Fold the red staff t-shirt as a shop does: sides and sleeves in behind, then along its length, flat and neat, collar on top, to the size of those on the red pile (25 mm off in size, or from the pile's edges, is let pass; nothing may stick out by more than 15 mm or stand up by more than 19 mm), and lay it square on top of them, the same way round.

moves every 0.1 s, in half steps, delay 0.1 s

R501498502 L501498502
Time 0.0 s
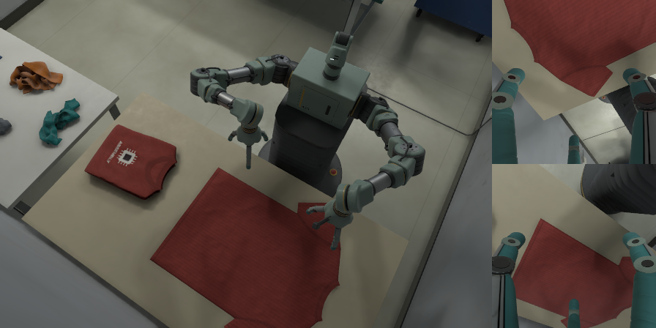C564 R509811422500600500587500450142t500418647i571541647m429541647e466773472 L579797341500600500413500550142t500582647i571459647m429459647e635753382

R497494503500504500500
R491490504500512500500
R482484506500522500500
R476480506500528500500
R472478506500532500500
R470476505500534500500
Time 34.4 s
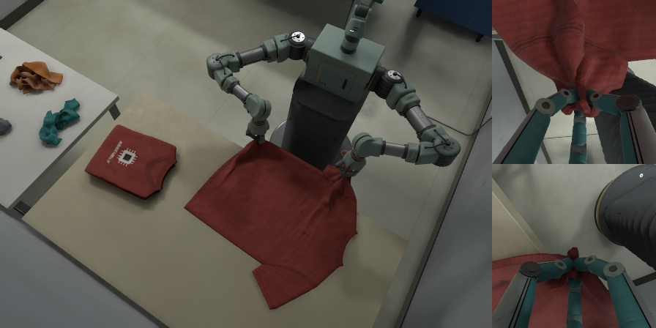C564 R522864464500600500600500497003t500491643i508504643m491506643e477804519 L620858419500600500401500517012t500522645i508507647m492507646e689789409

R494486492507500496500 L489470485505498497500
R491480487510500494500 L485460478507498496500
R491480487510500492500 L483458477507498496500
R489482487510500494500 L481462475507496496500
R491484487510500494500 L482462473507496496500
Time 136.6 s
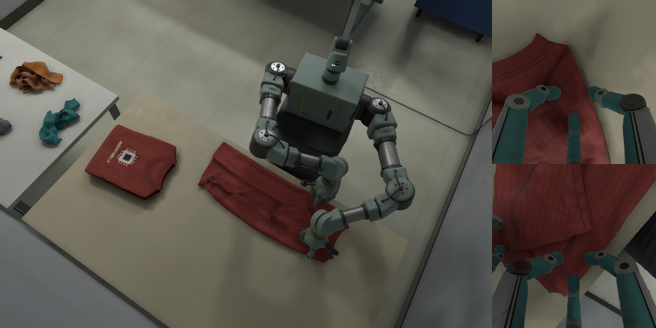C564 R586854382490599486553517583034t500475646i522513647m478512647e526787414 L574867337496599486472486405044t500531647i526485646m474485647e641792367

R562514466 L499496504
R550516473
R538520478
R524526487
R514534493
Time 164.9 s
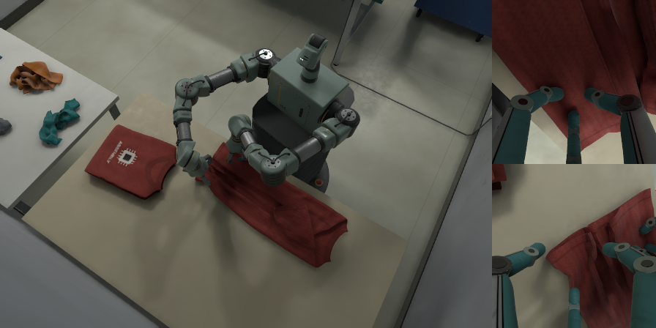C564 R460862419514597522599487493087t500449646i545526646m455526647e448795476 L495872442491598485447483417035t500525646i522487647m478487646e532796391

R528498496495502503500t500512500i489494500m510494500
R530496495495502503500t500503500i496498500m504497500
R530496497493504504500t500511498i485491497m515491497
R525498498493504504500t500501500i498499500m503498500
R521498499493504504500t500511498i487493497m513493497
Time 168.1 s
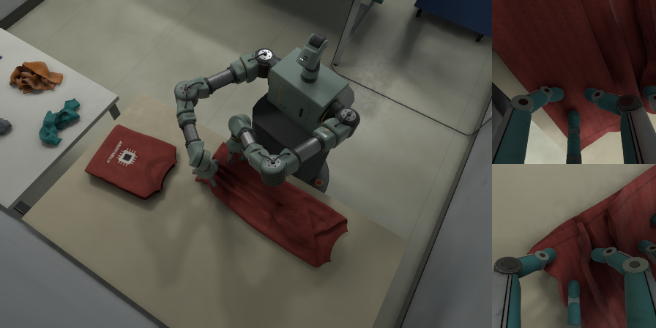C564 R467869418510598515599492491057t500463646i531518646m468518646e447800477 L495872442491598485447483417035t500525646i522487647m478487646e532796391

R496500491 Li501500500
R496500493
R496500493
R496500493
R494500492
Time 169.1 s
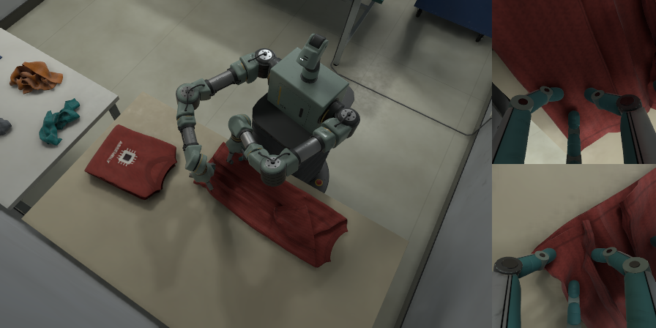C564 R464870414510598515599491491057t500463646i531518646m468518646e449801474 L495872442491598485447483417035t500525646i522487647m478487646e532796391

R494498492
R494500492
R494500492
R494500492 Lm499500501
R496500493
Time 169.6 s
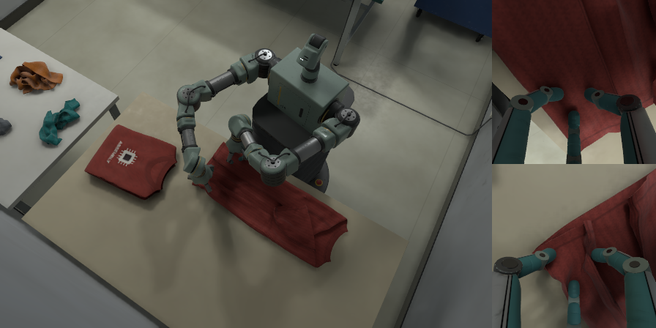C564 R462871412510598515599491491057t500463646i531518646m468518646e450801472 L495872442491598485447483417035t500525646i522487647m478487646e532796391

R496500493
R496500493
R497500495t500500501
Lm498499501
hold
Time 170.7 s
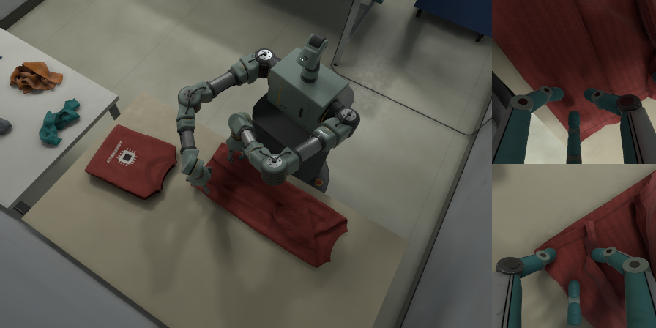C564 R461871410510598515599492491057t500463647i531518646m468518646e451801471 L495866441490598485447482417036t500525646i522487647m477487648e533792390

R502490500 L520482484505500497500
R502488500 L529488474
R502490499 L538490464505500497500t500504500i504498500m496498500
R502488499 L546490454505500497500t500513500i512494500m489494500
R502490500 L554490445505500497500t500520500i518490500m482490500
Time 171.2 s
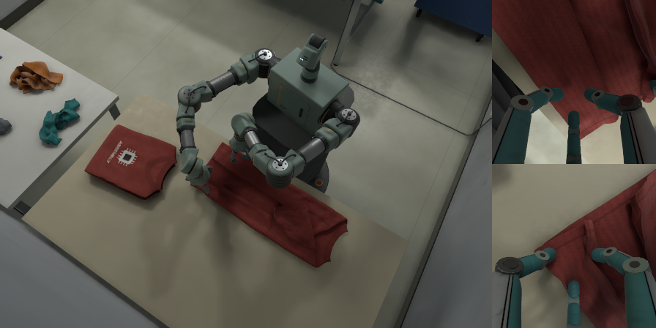C564 R461869410510598515599492491058t500463647i531518646m468518646e451799471 L500862437492599488446485417036t500526646i522487647m477487647e538790385

R502490500 L563492437505500495500t500525500i522487500m478487500
R502490500 L568492430505502495500t500526500i524486500m476486500
R504490501 L572494425505502495500t500528500i525486500m476486500
R504486501 L575494421505500497500t500527499i525486499m476486499
R502476500 L576494417505500497500t500517500i518490499m482490499
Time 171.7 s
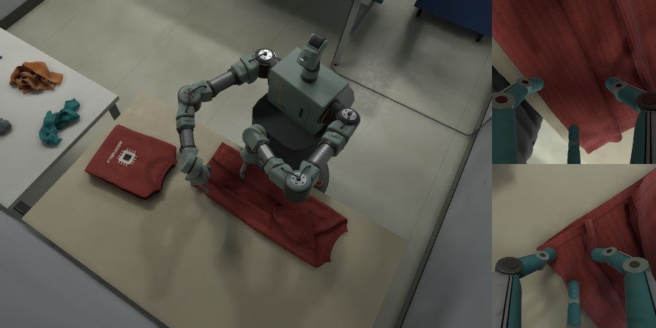C564 R461867410510598515599492491058t500463647i531518646m467518646e451798471 L515860422495600493445491417116t500567647i557467648m443467648e559789368

R502466500498500500500 L576494417505500497500i510494499
R506466501496494501500 L573496421505500495500t500505500
R512476503491488504500t500496499i504502500m497502500 L567496426505500495500
R519484505488482505500t500488499i511507500m490506500 L562496431505500495500t500502500
R528486505488482505500t500480499i518510500m483510500 L555496435
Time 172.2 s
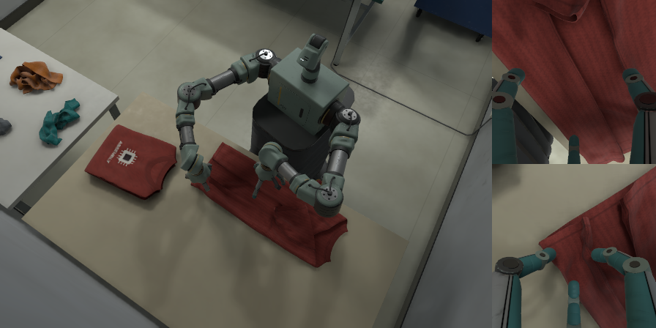C564 R462862410508599513600492495059t500462647i532518646m467519646e450795472 L530860405497600497445496417142t500582647i571459646m429459646e580789359

R537488507488482505500t500476500i522513500m478513500 L549498444503500497500t500499500
R544490506488482505500t500474500i524514500m476514500 L541500450503502497500
R548492507488480505500t500477501i522513500m478513500 L533510459
R548494507488480505500t500483500i516509500m485509500 L525524465
R546500507491484504500t500492500m492505499 L521540472
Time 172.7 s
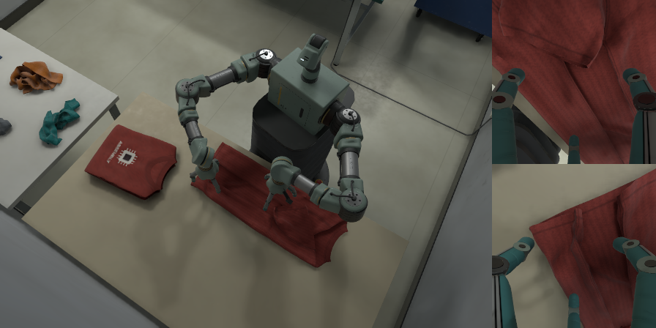C564 R470860410502600504599497511137t500423647i566538647m434538647e449794476 L541861392500600500444500417142t500582647i571459646m429459646e600790355

R544508506493490502500t500497500 L518548478
R542520504t500499500 L512536486
R542530504
R540538506
R535538507
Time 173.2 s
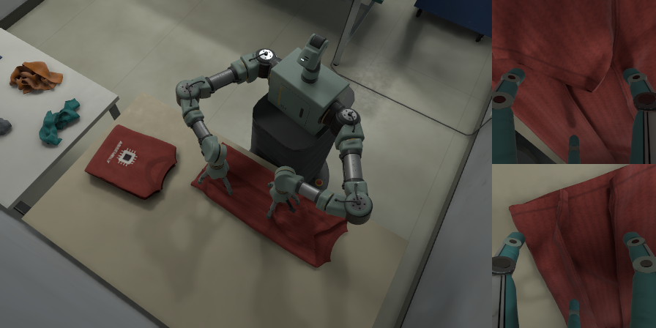C564 R479863411500600500598500517142t500418647i571541647m429541646e449796475 L543869388500600500444500417142t500582647i571459646m429459646e603794355

R524526504
R512512503
hold
hold
hold
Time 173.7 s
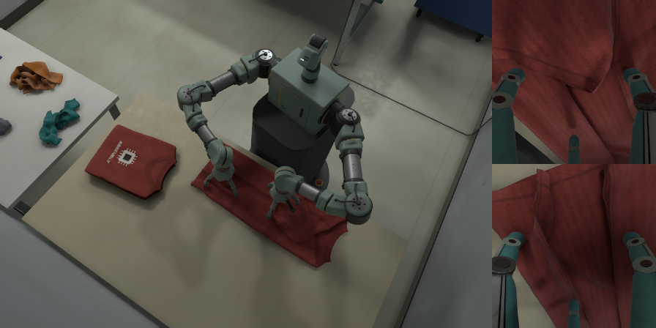C564 R484869411501600500598500517142t500418647i571541647m429541646e450800473 L543869388500600500444499417142t500582647i571459646m429459646e603794355

hold
hold
R497498503 L497498505
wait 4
R501500502 L501500502
R501504502 L501504502
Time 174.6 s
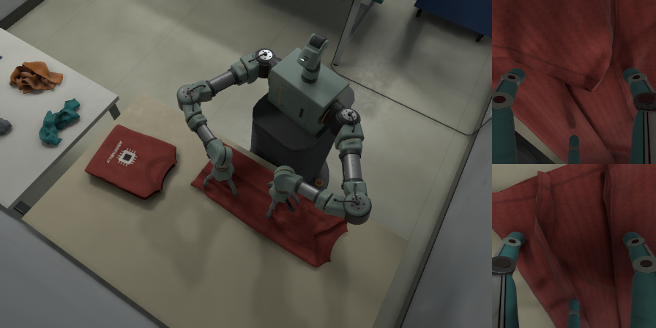C564 R483869411501600500599500517142t500418647i571541647m429541646e450800473 L543869388500600500444499417142t500582647i571459646m429459646e603794355

R501510502 L501510502
R500512502 L500512502
R500512502 L500512502
R500510502 L500510502
R501504504 L500508502
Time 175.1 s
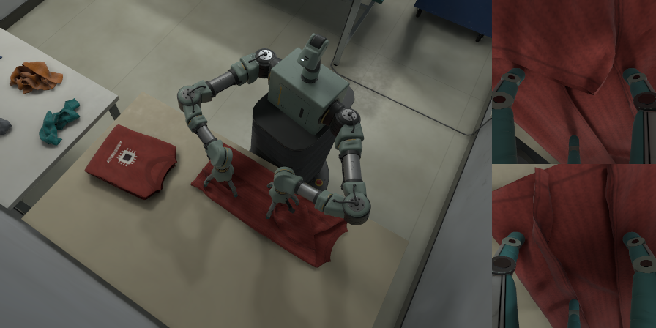C564 R483871411501600500599500517142t500418647i571541647m429541646e450802473 L543871388500600500444500417142t500582647i571459646m429459646e602796354

L501506502
L501504502
R500498502 L501502502
R500500502
R500502502
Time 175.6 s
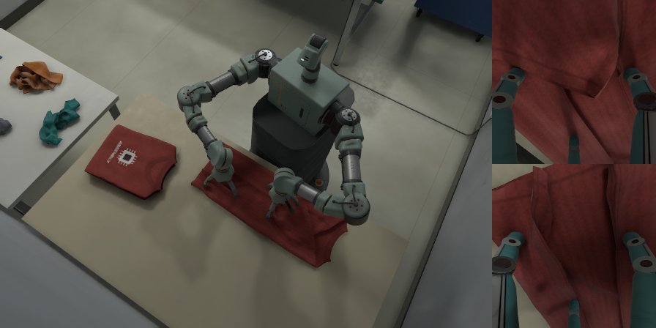C564 R483872412500600500599500517142t500418647i571541647m429541646e450802473 L543873388500600500444499417142t500582647i571459646m429459646e602797354

L500500502
L500502502
R501500502
R501502502
L501500502
R500500502 Lm500500501
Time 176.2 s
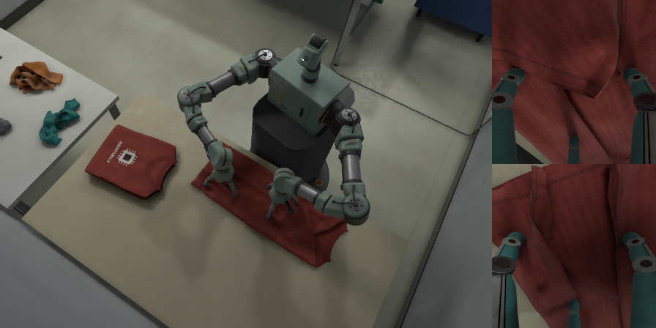C564 R483872412500600500599500517142t500417647i571541647m429541646e450803473 L543873388500600500444499417142t500582646i571459646m429459646e602797354

Rt500501499
Ri500500499
Rt500501500
Lm501500500
R501500504500502502500t500501501 L500500500500502498500t500499500i499500501
R504500509500506502500m500499501 L497502497500506498500
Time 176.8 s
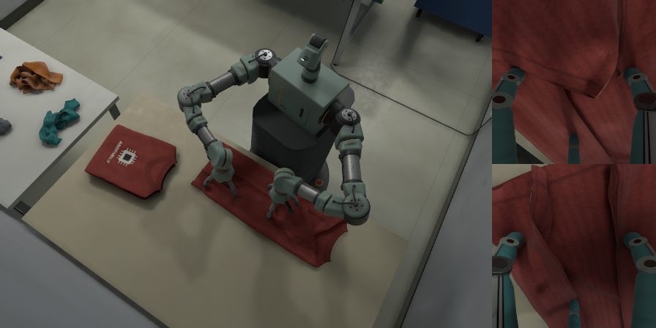C564 R483873412500600500599500517142t500418646i571541646m429541646e450803473 L543873388499600500444500417142t500582646i571459646m429459647e602797354

R504500509500510502500i499499501 L491502487500510498500
R499500504500514500500m501499501 L483502475500514500500
R495502497500516500500i499500501 L478500464500516500500i500502500
R492502492500516500500 L475502457500518500500
R492502490500516500500m502499500 L474502455500518500500m501502500
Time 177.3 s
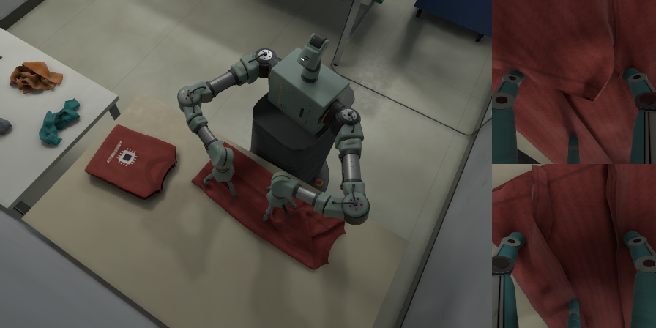C564 R483873412499600500600501508142t500418647i572541646m428541647e450803473 L540873382500600500436500423142t500581646i571458647m429458646e601796354

R493502488500518500500 L474502455500518500500i500502500
R493502488500518500500i497499501 L474502455500518500500
R493502488500518500500 L472502454500518500500t500501501m501502501
R495502488500518500500 L472502454500518500500
R497502489500520500500i497499501 L472502454500520498500i500502501
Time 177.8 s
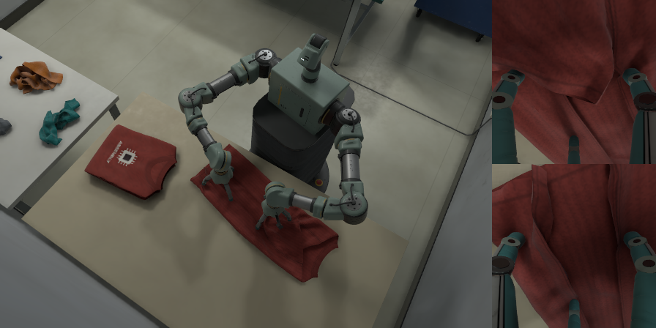C564 R482873409500600500600500496142t500418647i572541646m430541646e451804472 L534873373500600500428500431142t500582647i571459646m429459646e600795355

R498504489500520500500m500499501 L473502452500520498500
R499504487498520500500 L473502452500520498500m502501501
R501502488498520500500 L472502454500520500500t500499500
R503502488500522500500i497500501 L472502454500520500500
R505502489500522500500 L472502454500522500500i500501500
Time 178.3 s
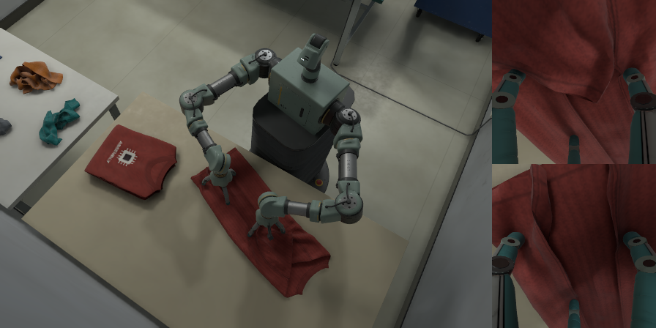C564 R481873406500600499598500481142t500418646i571541646m429541647e452805470 L528873363500600500418500443142t500582647i571460647m429459647e596794355

R507504489500522500500 L472502456500522498500t500500499
R509504490500522500500 L473502458500522498500
R511502490500522500500i497500502 L473502458500522500500
R510502492500518500500 L479502466500518500500
Rm501498500 L489502479
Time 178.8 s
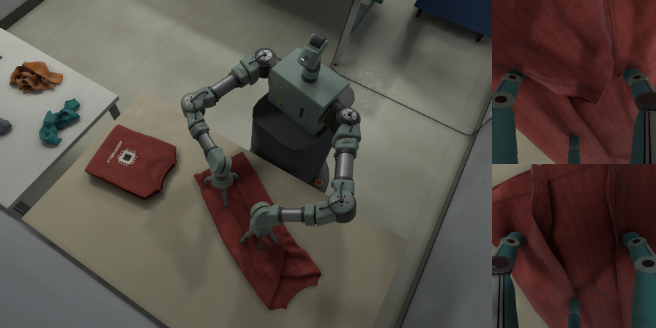C564 R483873403500600500593500464142t500418646i571541647m429541647e454806467 L521873352500600501409500458142t500582646i571459647m429459647e589794356

L496502493i500501500
Ri497500501 Li500501500m501500500
Rm500499500 Li500500499
Rt500502501 Li499500500
R504504499500506500500 L495502495498506500500i500500501
R510502494500514500500i497500500 L488502483498512500500i500500501
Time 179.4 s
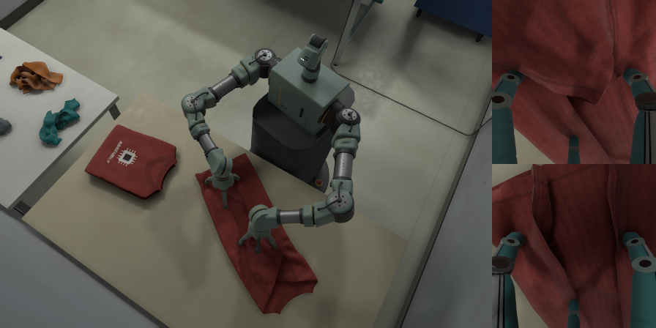C564 R483873403500600500593500462142t500418646i571541647m429540646e454806467 L521873351500600500409500459142t500582646i571459646m429459646e589794356

R514502491498520501500 L478502470498520500500
R519504490498522501500m501500501 L476502465500522500500i500501500m502501501
R521504491500522500500i499501500 L476502465500524500500t500500501i500502500
R523502491500522500500 L479502468500522500500
R525502492500522500500 L478502470500522500500m502502502
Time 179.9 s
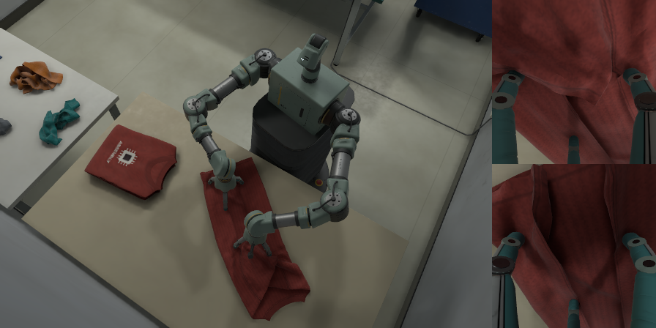C564 R486873401500600500586500449142t500418647i570541647m429540647e456807465 L516873345500600500404500473142t500582647i571458647m429458646e584795357

R526504494498524500500 L480502472500524500500
R528504494500524500500i499500501 L481504475500524500500
R530502495500522500500m501501500 L483504477498524500500
R532502493500522500500i499500501 L483504477499522498500
R532504493500522500500 L484502480499522498500
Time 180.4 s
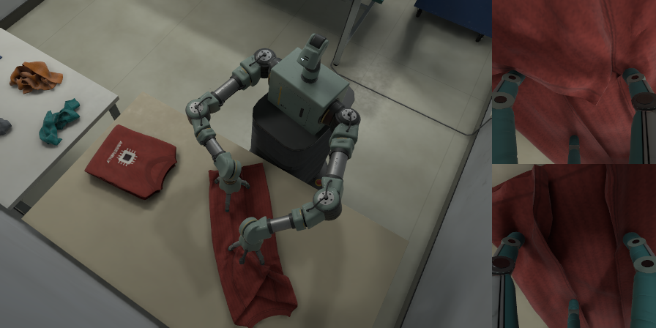C564 R492873399500600500575500434142t500418647i571541647m429541647e459809461 L511873338500600500400500491142t500582647i571459647m428459647e577796359

R534504494500522500500 L486504482500522498500m503501501
R536504496500522500500 L487504487500522500500t500501499
R538504497498522500500 L488504489500522500500m503501500
R540502497498522500500i499500500 L490502491498522500500
R533502500500518500500 L491502494498520500500
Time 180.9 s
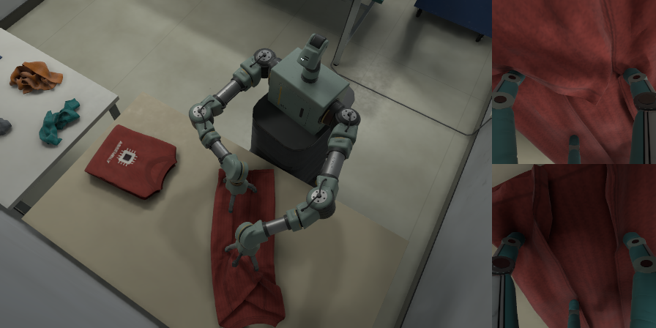C564 R499873398500600500564500424142t500418647i571541647m428541646e462811458 L509873335500600500400500506142t500582646i571459647m429459647e573797360

R520504501
hold
Rm502499500
Lt500499500m502500501
hold
Rm502499501
Lm502500501
Lt500499501
B499501499
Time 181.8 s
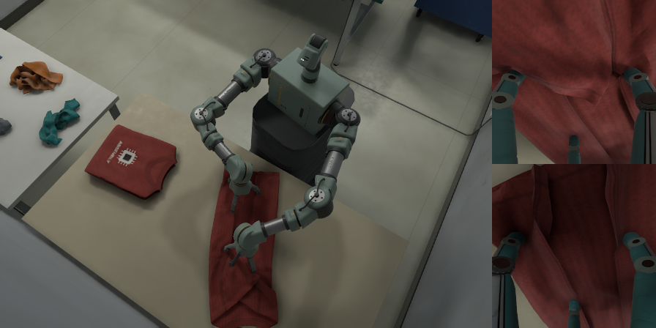C564 R502873397500600500560500420142t500418647i571541647m429541646e464812456 L508873334500600500401500512142t500582646i571459647m429459646e571797361

Rt500502500 B499502499
B498503498
B498504497
Rm501499501 Lm501500501 B497505496
Rm502499502 B497506496
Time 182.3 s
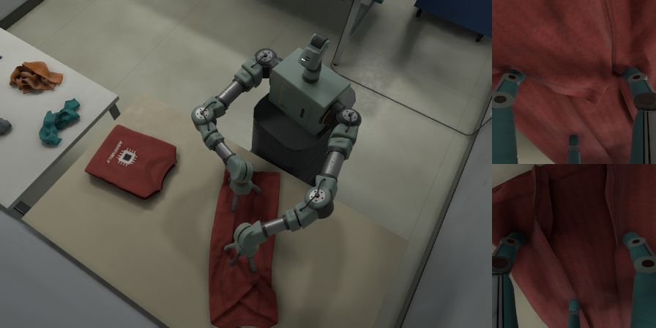C564 R503873397500600500559500419142t500419646i571541647m429541646e465812457 L508873334500600500401500513142t500582647i571459647m430459647e572797361

Rt500501501 B496506496
B496507495
Li500499499 B495507495
Rm503499501 B495508494
Ri500500501 Li500499500 B495509494
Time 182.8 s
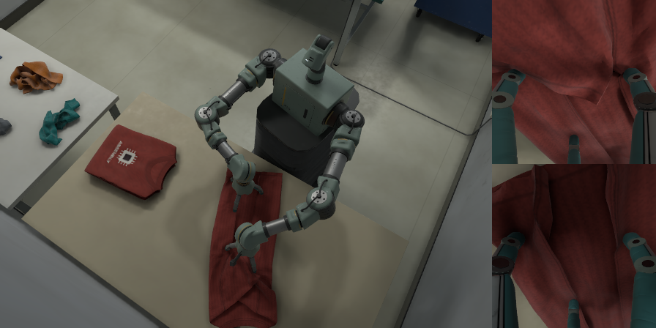C564 R505873398500600500557500418142t500418647i571541647m428541647e468812457 L509873334500600500401500515142t500582646i571460646m429459647e573797360

B495510493
Ri500499500 Lm501499500 B494510493
B494509493
Lt500498501 B494509493
Rm503500500 Li499499500 B494510493
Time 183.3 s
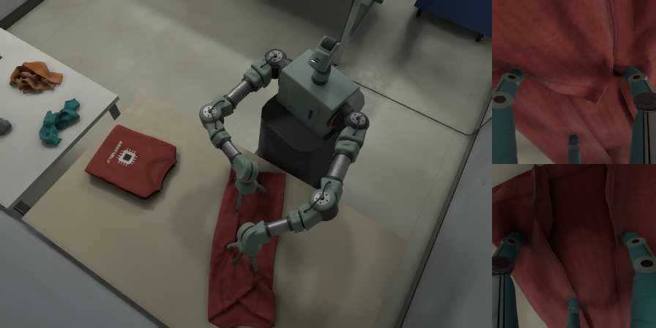C564 R508873398500600500555500417142t500418647i571541647m429541647e473812459 L511873334500600500402500517142t500582647i572459646m429459647e575797359

Lm501500499 B494510493
B495510493
B495509494
Ri500501500 B495509494
Rm501500500 Lt500498500 B494509494
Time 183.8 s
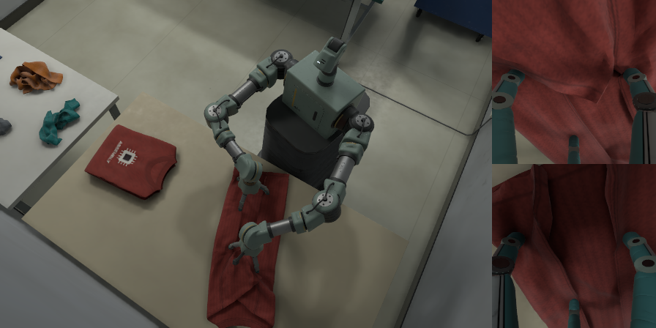C564 R512873398500600500554500416142t500418647i571540646m430541646e477812460 L512873335500600500402500520142t500583647i571459646m430459646e578797357

Lm500500501 B495509494
Rm501500501 B495508494
L504502501i500500501 B496507495
R501502502 B496506495
Li499501501 B497505496
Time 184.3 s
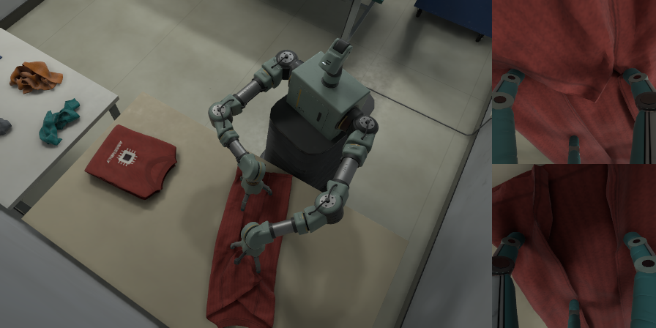C564 R515873398500600500552500414142t500418647i571541646m429542646e482812461 L514873335500600500402500522142t500582646i571458647m429459646e580797356

Lt500499501i499501500 B497504497
Ri499500501m502499501 B498504498
Lm501500501 B499503498
Ri499499501 B499502498
Rt500501500
